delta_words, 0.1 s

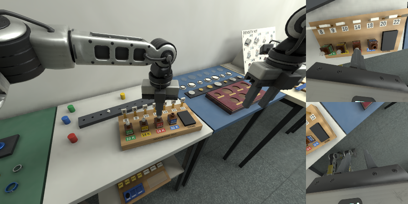R 308 237 287, 0 100 0, 100 0 4, 40. L 22 312 328, 0 100 0, 100 0 -6, 0. Base. Camera 1240, 0 63 78, 100 0 0

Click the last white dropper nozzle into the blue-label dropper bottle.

R right 0 L down 1 open 21 B500500500
